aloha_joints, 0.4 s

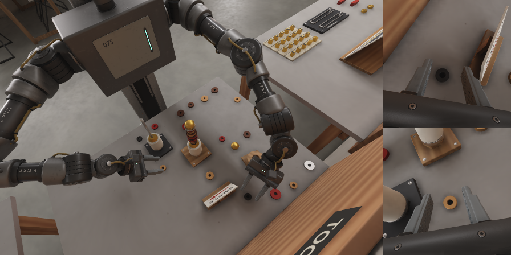R joints 85 53 -112 121 -25 -4 -108, 459 -153 61, 18 68 -71, 97 -25 0, 47. L joints 84 9 -118 36 -21 43 -106, 753 66 59, 19 -68 -71, -96 -27 0, 47. Torso joints 638. Base. Camera 788 -123 756, -48 22 -85, 57 81 -11
[1.473, 0.151, -2.067, 0.632, -0.368, 0.747, -1.855, 0.42, 1.485, 0.928, -1.953, 2.117, -0.431, -0.075, -1.884, 0.42, 0.638, 0.000, 0.000, 0.000]

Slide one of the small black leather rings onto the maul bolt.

[1.453, 0.129, -2.078, 0.584, -0.356, 0.767, -1.856, 0.42, 1.482, 0.927, -1.954, 2.115, -0.429, -0.075, -1.887, 0.42, 0.638, 0.000, 0.000, 0.000]
